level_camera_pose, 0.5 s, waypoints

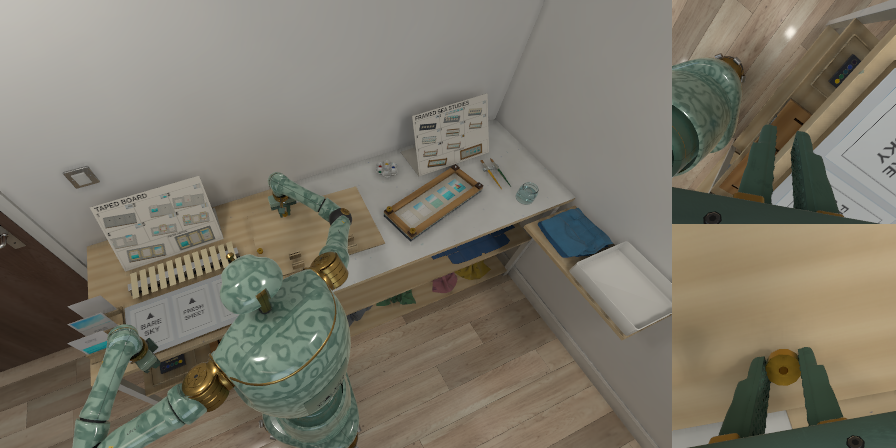R -244 1323 996, -1 100 1, -94 0 -34, 24. L -606 1236 329, 0 100 0, -74 0 67, 14. Base. Camera 1382, -1 82 58, 100 1 0
R439831499499600501406500466024 L348809332500600500426500567014 B500500500

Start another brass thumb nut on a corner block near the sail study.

R456830498500600501431501428000
